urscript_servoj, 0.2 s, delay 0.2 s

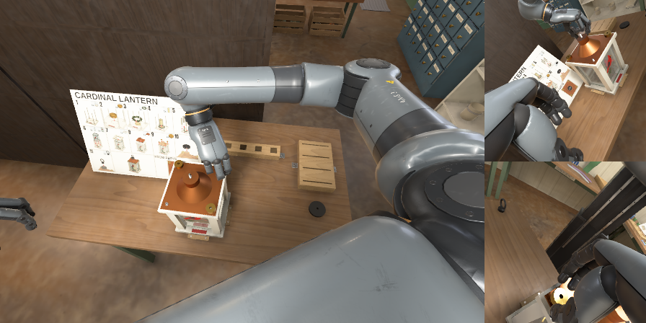R joints 61 44 -66 101 108 -102 -110, 434 -95 1074, 0 0 -100, -100 1 0, 29, tips 17 24 123, 26 70 125, 6 70 124, -13 40 66. L joints 94 124 -121 120 -47 46 104, 385 329 1168, -1 1 -100, -50 87 1, 45, tips 17 -16 123, 26 -77 125, 6 -77 125, -13 -40 66. Torso joints 852. Base. Head -23 57. Camera 114 -27 1593, 50 -21 -84, -39 -92 0
servoj([1.0641, 0.7738, -1.1454, 1.7661, 1.8816, -1.7843, -1.9157]) # right
rq_move(177) # right
set_thumb([0.017, 0.024, 0.123]) # right
set_index([0.026, 0.070, 0.125]) # right
set_middle([0.006, 0.070, 0.124]) # right
set_ring([-0.013, 0.040, 0.066]) # right
servoj([1.6323, 2.1621, -2.1163, 2.0952, -0.8154, 0.7973, 1.8200]) # left
rq_move(137) # left
set_thumb([0.017, -0.016, 0.123]) # left
set_index([0.026, -0.077, 0.125]) # left
set_middle([0.006, -0.077, 0.125]) # left
set_ring([-0.013, -0.040, 0.066]) # left
set_torso([0.852])
set_base([0.000, 0.000, 0.0000])
set_head([-0.4013, 1.0008])

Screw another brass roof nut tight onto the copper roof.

servoj([1.0579, 0.7704, -1.1501, 1.7615, 1.8730, -1.7802, -1.9206]) # right
rq_move(195) # right
set_thumb([0.017, 0.028, 0.123]) # right
set_index([0.026, 0.065, 0.125]) # right
set_middle([0.006, 0.066, 0.124]) # right
set_ring([-0.013, 0.041, 0.066]) # right
servoj([1.6325, 2.1618, -2.1159, 2.0957, -0.8160, 0.7970, 1.8213]) # left
set_index([0.027, -0.077, 0.125]) # left
set_base([0.000, 0.000, -0.0003])
